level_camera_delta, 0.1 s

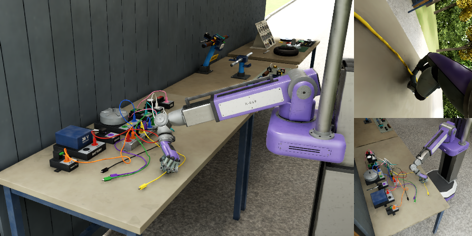R -38 803 1397, -37 85 -37, 71 0 -70, 0, tips 18 41 103, 20 53 103, 7 33 70, -8 28 64, -17 31 56. Base. Camera 805, 0 37 93, 100 -1 0

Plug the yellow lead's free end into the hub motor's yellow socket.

R500500500500500500501t499502499i500498497m500499505r499501503l500501505 B500500500
